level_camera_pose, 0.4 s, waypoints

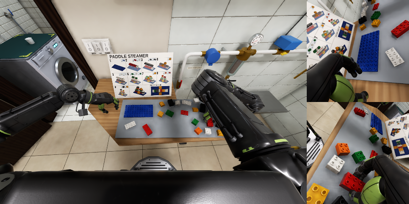R 350 579 276, 0 100 0, -99 0 17, 26, tips 15 27 124, 24 67 125, 6 67 125, -10 41 57, -21 41 52. L -245 508 316, -1 100 1, -83 0 -55, 41, tips 15 -19 124, 24 -75 125, 6 -75 125, -10 -40 66, -21 -39 59. Base. Head 0 54. Camera 609, 0 81 59, 100 0 0
R588645319500600500401500517026t500500500i500500500m500500500r500500500l500500500 L439627329499600501417500445041t500500500i500500500m500500500r500500500l500500500 B500500500 E500500

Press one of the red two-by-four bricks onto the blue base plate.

R587643319500600500401500517011t503531488i498484495m499484494 Lm500500499
